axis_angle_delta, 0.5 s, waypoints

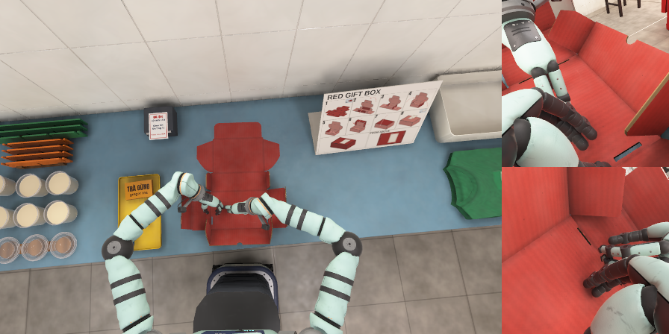R 515 -14 813, 10 2 -100, -1 100 2, 79, tips 13 -6 105, 18 85 105, 3 85 105. L 503 94 831, -44 8 -89, 3 100 8, 23, tips 13 -21 104, 17 -58 105, 3 -57 105. Base. Camera 429 -63 1990, 21 0 -98, -2 -100 0

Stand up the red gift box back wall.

right position: -0.1 0.0 -0.6; rotation: -0.86 0.51 0.04 1.1; gripper: 7.9; thumb: 0.0 0.1 0.0; index: -0.1 0.0 0.0; middle: 0.1 0.3 0.0
left position: 8.5 1.0 2.2; rotation: -0.07 -1.00 0.05 11.8; gripper: 2.4; thumb: 0.1 0.1 0.0; index: 0.0 0.0 0.0; middle: 0.0 -0.1 -0.1
base: 0.0 0.0 0.0
